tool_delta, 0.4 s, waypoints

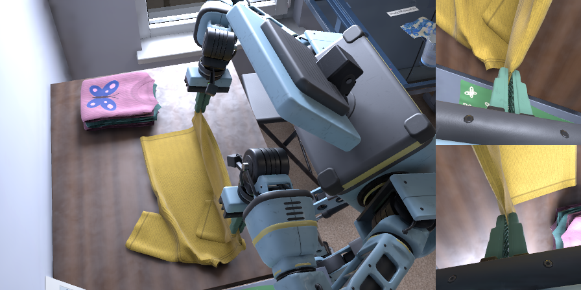R -44 886 894, -23 97 -6, -94 -24 -23, 3. L 45 885 520, -23 97 -6, 94 23 23, 4. Base. Camera 985, 0 76 65, 100 0 0

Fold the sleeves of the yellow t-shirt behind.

R499460529512500500499 L500541529488501500497 B500500500
